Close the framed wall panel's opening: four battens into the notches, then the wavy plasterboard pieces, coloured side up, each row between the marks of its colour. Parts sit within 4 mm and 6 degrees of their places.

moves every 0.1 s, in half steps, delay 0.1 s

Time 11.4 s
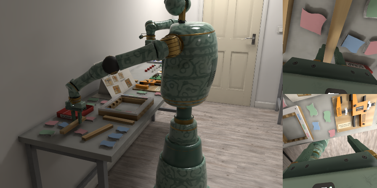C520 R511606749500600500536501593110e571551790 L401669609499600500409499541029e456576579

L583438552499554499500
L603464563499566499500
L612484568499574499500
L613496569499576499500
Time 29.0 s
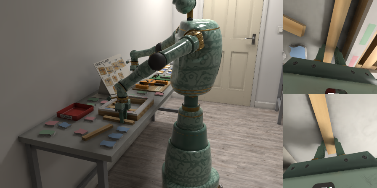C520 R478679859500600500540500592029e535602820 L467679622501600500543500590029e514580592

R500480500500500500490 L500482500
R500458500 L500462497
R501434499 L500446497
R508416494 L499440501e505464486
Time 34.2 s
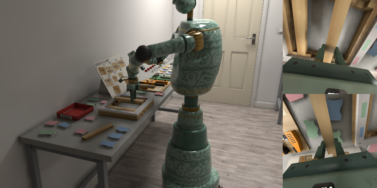C520 R479658740499600500464500407029e528620792 L480668676501600501538499593029e498576619

L501514501
L503516500
L501518499
L501518499
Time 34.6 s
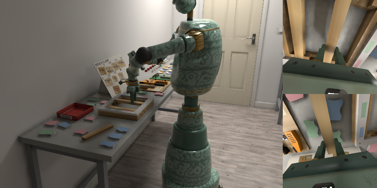C520 R479658740499600500464500407029e528620792 L481672676501600501538499593029e498578619

L500514500
hold
hold
hold
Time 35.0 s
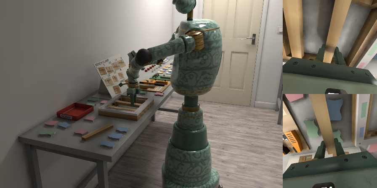C520 R479658741499600500464500407029e528620792 L480674676501600501538499593029e498580620

L500500500500500500510
L500500500500500500508
hold
hold
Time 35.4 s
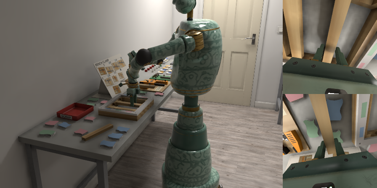C520 R479658741499600500464500407029e528620792 L480675676501600501538499593037e498580620

L501490501
L501472501
L498450496499498501500
L495434487500496500500
L484436468500478500500
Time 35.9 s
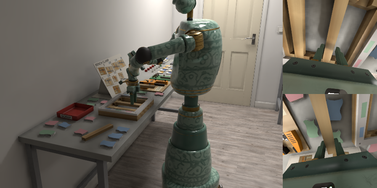C520 R479658741500600500464500407029e528620792 L480667676500600500537500593037e498573617

L467456439499448499500
R501500499501500499500 L458478422499426499500
L457490420500418500500
R500498500 L459496425500418500500e518484464
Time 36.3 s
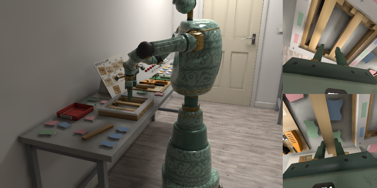C520 R479658740500600500464500407029e527619792 L473659663501600500497500600037e502568607

L459498425500416500500e518486467
L460498429500422500500e516492471
L463498432500430500500e515496476
L467498439500444500500e511496483
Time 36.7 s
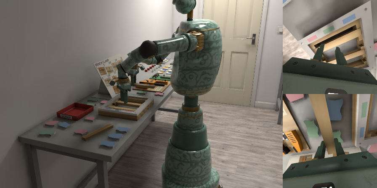C520 R479658741500600500464500407029e527620792 L464659647501600501442500581037e505566601

L472500448499460501500
L482500466499478501500
L494500486
L500498497500498500500
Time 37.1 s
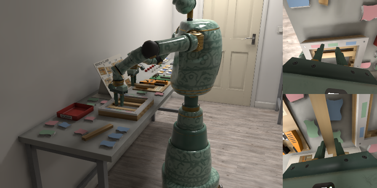C520 R478658740500600500464500407029e527620792 L459659638500600500423500563037e506566599

hold
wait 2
B500501500
B503508500
B507520500
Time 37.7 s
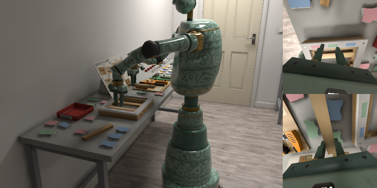C520 R478658740500600500464500407029e527620791 L459659638500600500423500563037e506566598

B512533499
B516545499
B519553499
B520557500
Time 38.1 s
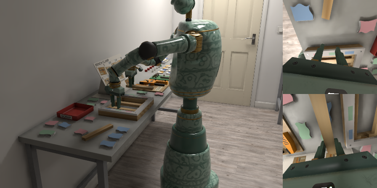C520 R473658725500600500464500407029e520620773 L453659623500600500423500563037e499566581

B519554500
B517549499
B514540499
B510529500
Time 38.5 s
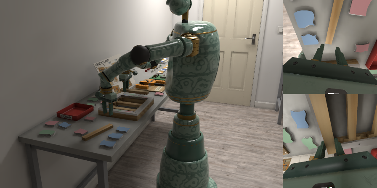C520 R465658705500600501464501407029e514620757 L445659602500600501423500564037e492566564

B505514500
hold
hold
R497504503 L493508507500500500509 B500500500
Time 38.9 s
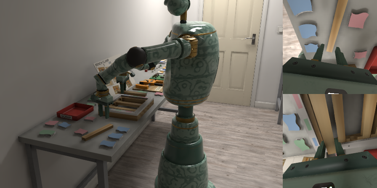C520 R462658698500600501463501407029e511620749 L443659595500600501423500564037e489566557

R493510496500498500500 L484524502500502500500
R493514496 L484534499
R497516500 L493532502
R502516504 L502524504
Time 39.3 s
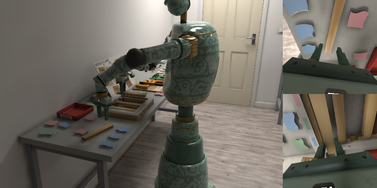C520 R461660697500600500464501407029e511621747 L440664595501600500423500564046e487570560

R501516501 L503516503
R501512499 L500510497
hold
hold
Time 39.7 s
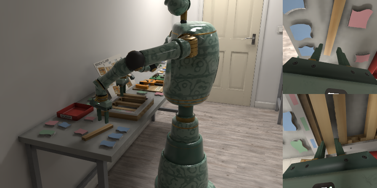C520 R461663697500600500464500407029e513622747 L440667596500600500423500564046e487572560

hold
R500500500
hold
hold
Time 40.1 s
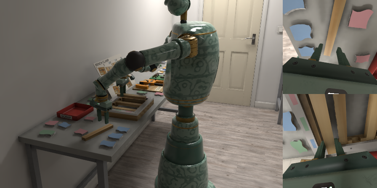C520 R461663698500600500464500407029e513622747 L440667596500600500423500564046e487572560

hold
hold
hold
R503502503 L499516499
R504506504497502500500 L497530494
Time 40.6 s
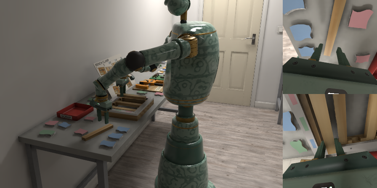C520 R461663698500600500464500407029e513622747 L440668596500600500423500564046e487573561

R504508504 L497538494500498500500
R503508503 L497538497
R501508501499500501500 L499532499
R500510500 L500524500
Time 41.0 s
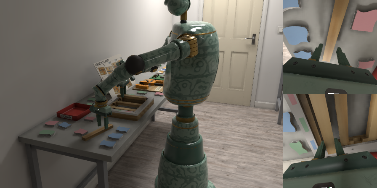C520 R461666698500600499463499407029e515623747 L439676595500600500423500564046e487578563

R501514499 L500516500
R503516500 L500510500
R503516500 L500504500
R500514500
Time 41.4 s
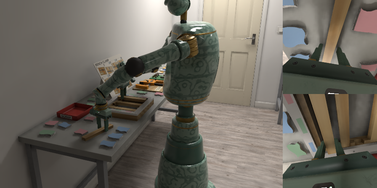C520 R462669698499600499463498407029e516624747 L439679595500600500423500564046e487580564

R500516500e507508490
R500518500
R503516500
R503514500
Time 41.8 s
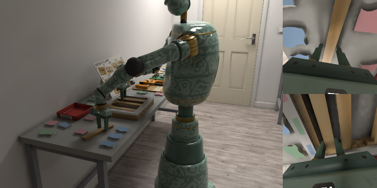C520 R462673698499600498463498407029e517626746 L439679595500600500423500564046e487580564

hold
hold
R500498500
hold
R500500500500500500510 L501500499500500500460
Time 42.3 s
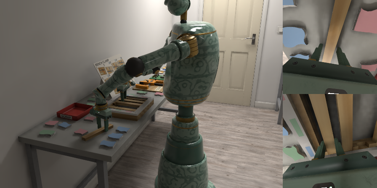C520 R462674698499600498463498407029e518626745 L439679595500600500423500564046e487580564

R500500500500500500507 L501500499500500500460
L501500501500500500462
hold
R501496501 L501496501
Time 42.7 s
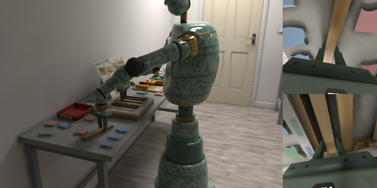C520 R461674698499600498463498407036e518626745 L439679595500600500423500564029e487580564

R501480501 L500480500
R500460500 L501462501
R499444499 L504440510500506500500
R494442500 L512426522500514500500e501448484
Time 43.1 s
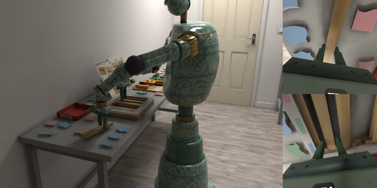C520 R461667698499600498463498407036e515624747 L440672596500600500424500565029e487575562

R476450505 L528426552500528500500e496448496
R455464510501498499500 L542438581500542500500e488458513
R441478510 L551462601499554499500
R435488510501498499500 L554482609499560499500
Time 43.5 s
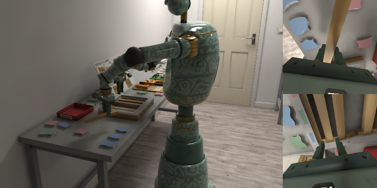C520 R453658700500600499464499407036e508619745 L447659611500600500445500584029e485566564

R434494512503496500500e467484468 L556494612501562499500
R437498511 L556498612501564499500
R437502511501496501500 L558500610500564500500
R435508513 L556498612500562500500
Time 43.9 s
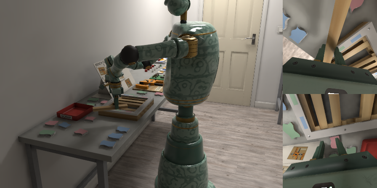C520 R439658702501600500467500406036e500614739 L459659634500600500489500599029e479568577

R439518511501498501500 L558500613500558500500
R446528510501498501500 L555504608500554500500
R463532507 L547508592501544499500
R480532503500498503500 L537512568501530499500
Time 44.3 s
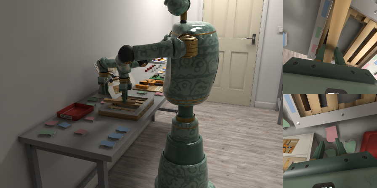C520 R428664704501600501468501405036e494609732 L470660657501600499528500596029e476571595

R493528502 L524516545501516501500
R497520500 L515518528501508501500
R501510499 L507520513
R501504499 L503518503
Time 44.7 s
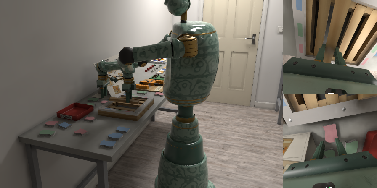C520 R427668704500600500468501405036e494609730 L473664664501600500536500593029e476575601

L501512499
hold
L500500500
hold
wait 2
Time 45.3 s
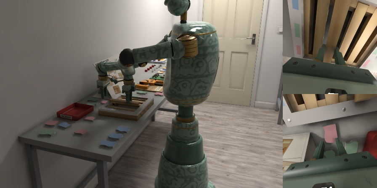C520 R427668704500600500468500405036e494609730 L473666664501600500536500593029e477576602

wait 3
R501502499500500500526 L509500503
R501506496 L516500507500502500500
R503514494 L514500505
R501522496 L509500503
R500528497 L504504501
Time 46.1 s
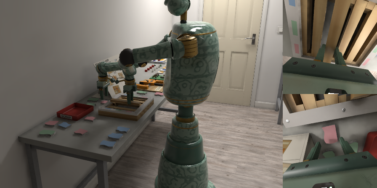C520 R427671703500600500468500405062e494609729 L475666665501600500537500593029e477576603

R500530500 L503510500
R501524501 L501514499
R500516500 L500516500
R500512500 L501516501
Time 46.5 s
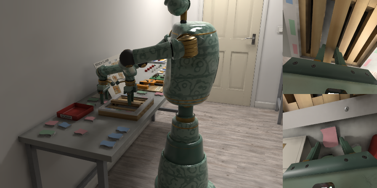C520 R427676703500600500468501405062e494609727 L476668665501600500537500593029e477579603

R500508500 L500514500
L500516500
L500518500
L503516500
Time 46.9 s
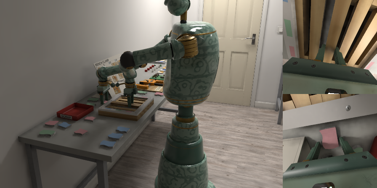C520 R427678703500600500468501405062e494609727 L476672665501600500537500593029e478581604

L503512500
L501508501
R503500500500498500500 L500502500
hold
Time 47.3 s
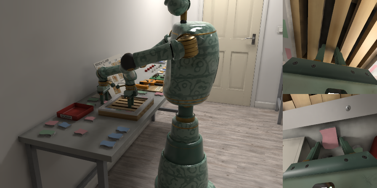C520 R427678703500600500468500405062e494609727 L476675665501600500537500593029e478583604

hold
R500498500
hold
R500498500500500500460 L500500500500500500510
R500498500500500500460 L500500500500500500508
R500500500500500500460
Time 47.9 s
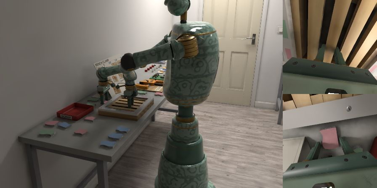C520 R427678703500600500469501405051e494609727 L475675665501600500537500593039e478583604

R501500499500500500490
R501490499500500500490 L503490500
R501472499500500500490 L503474500
R500448500 L500452497
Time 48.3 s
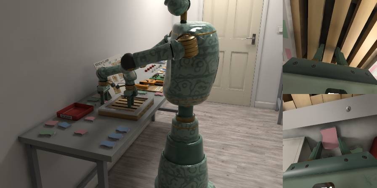C520 R427677703500600500469501405051e494609728 L476673665501600500537500593037e478581604

R500428494 L498434490
R501424470500502500500 L495436468
R503434431 L491456434
R519454402500502500500 L488478408500502500500
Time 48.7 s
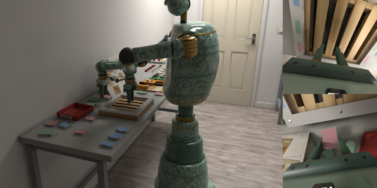C520 R427662699500600500468500405051e493607727 L475661660501600500537500593037e476572595

R545474391500502500500 L486490398
R570492398500502500500 L486494401e516480416
R583500405500502500500 L488498403e522484419
R588500410 L486500401e529490414
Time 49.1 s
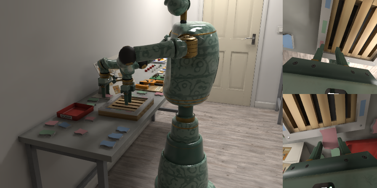C520 R438658677499600501467500406051e497613718 L472659639501600501538499593037e480568575

R593500414499502499500 L488500400
R596502417499504499500 L486500398497502500500
R599504423 L486500401
R593506431 L486502401
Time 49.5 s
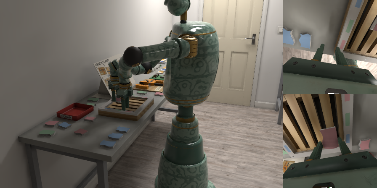C520 R457658659499600500465500406051e504620712 L470659618501600500538500592037e488567558

R575510444 L486508401
R554514460500502497500 L488518408
R535518475 L491526428
R520522488500500500500 L492530451
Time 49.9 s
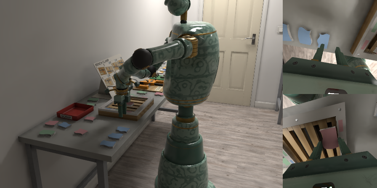C520 R472660648500600501464501407051e509623708 L467662598500600500539499592037e498568546

R508520497 L497532475
R503516500 L498528490
L500522497
R499504501 L500512500
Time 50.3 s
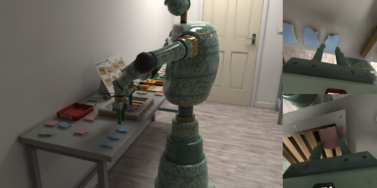C520 R473664647500600501464501407051e510624708 L466668593500600500539500592037e499571546

L501506501
hold
hold
hold
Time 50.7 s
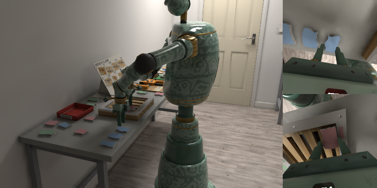C520 R473664647500600501464501407051e510624708 L466669593500600500539500592037e498572546

hold
R506500497500502500500 L504502504500502500524
R510500496 L509506505
R508502497500502500500 L509516505
R504504498 L504522504
R500506500 L501528501
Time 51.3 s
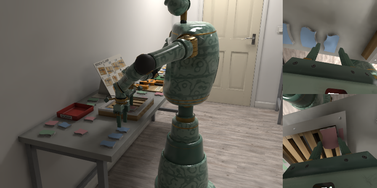C520 R474665647500600501463501407051e511625707 L468672594500600500539500592061e498574547

R500508500 L500528500
R501510499 L501524501
R503510497 L501516501
R503504497 L501510501
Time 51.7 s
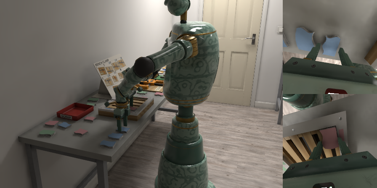C520 R474667646500600501463501407051e511625707 L468677594500600500539500592061e497577548

L500508500
hold
hold
hold
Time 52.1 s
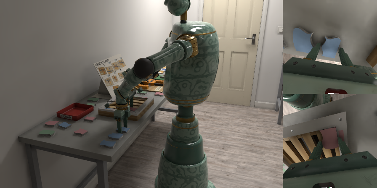C520 R475667646500600501463501407051e511625707 L468679594500600500539500592061e497578549

hold
R501500499500500500516 L501500499500500500460
L501500499500500500460
L500498500500500500460
L501498501500500500490
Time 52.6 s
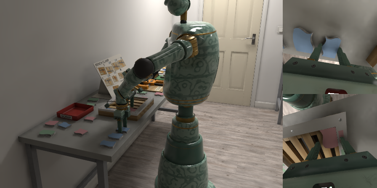C520 R475667646500600501463501407067e511625707 L468679594500600500539500592050e497578549

R501496501 L501496501500500500490
R500480503 L500482500500500500490
R499466507 L499462501500502500500
R496460527 L497444509500512500500e498466496
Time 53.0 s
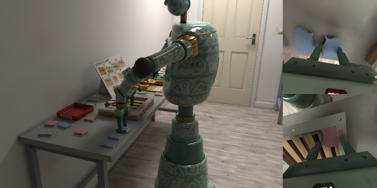C520 R475664646500600501463501407067e511625707 L467675594500600500540500592050e498575547

R493464551500502500500e477490553 L495434520499526499500e494460500
R489474567500504500500e464480579 L488438536499550499500e483466512
R490486574500504497500e471482580 L484448548499570499500e475476523
R490494574500504497500 L480462556499582499500e470486535
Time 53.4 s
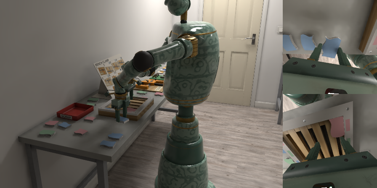C520 R473658659500600500461500408067e506622721 L465662601500600499568500573050e495568550

R493498574501504499500 L482476557500584500500e468494539
R495498575500506500500 L480486558500584500500
R496500574 L480492558500582500500
R496500574501504499500 L482496557500582500500
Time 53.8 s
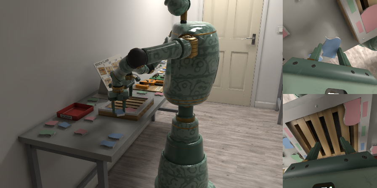C520 R471657673500600500458500409067e506622732 L461659612500600499596500527050e489568556

R498500575501504499500 L482498554500584500500
R499498574500506500500e524498556 L482498554500584500500
R502498574500506500500e528500554 L483500553500584500500
R506500572501504499500e528496554 L483498553500582500500
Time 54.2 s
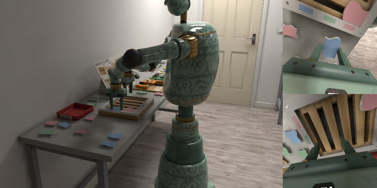C520 R471657691500600500455500411067e512621748 L456659625500600499591500459050e483571568

R509500572501504499500e530494553 L483498553500582500500
R513500573500506500500 L482498554500584500500
R517500572500506500500 L480500556501584501500
R523498569 L482500557501584501500
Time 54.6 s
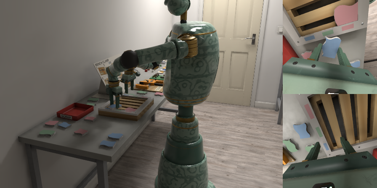C520 R473658706500600500451500413067e519620760 L452659636500600499551500414050e480575578

R530500567501504499500 L480500558500584500500
R538502561501504499500e551492548 L480502561500582500500
R547502555500504500500 L479504563501580501500
R556504545500504500500 L483506556501568501500
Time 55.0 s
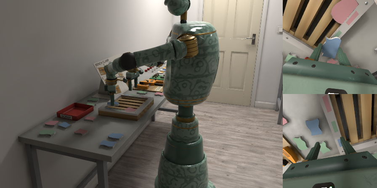C520 R481658719500600500449500414067e530617771 L447660649500600500492500400050e478580590

R562510534501504499500 L486508544501552501500
R563520521501504499500 L489514531500532500500
R557528510e558506514 L491516521499518501500
R540532505 L496518510
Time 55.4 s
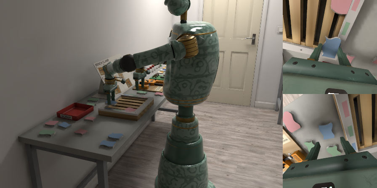C520 R493662725500600501447500415067e543616777 L444662657500600500465500406050e478583599

R521530501 L500518503501502501500
R508524500 L500512500
R503518500 L500506500
R500510500
